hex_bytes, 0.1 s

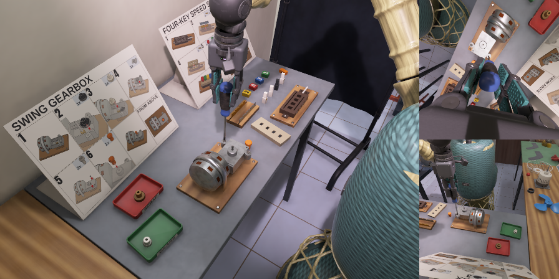R 43 512 659, 0 100 -1, -95 0 32, 31. Camera 761, 0 72 70, 100 0 0

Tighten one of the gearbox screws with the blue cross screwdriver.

7F980A801801809ADEFFF
